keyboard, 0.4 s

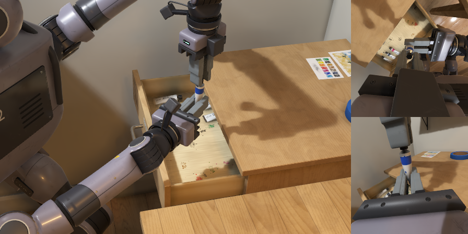R 70 714 894, 57 -2 82, 82 -1 -57, 13. L 68 640 890, 1 100 1, -71 1 -71, 17. Camera 1552, 1 65 76, 100 -2 0

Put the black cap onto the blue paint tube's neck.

R> x4 L> q9 z11
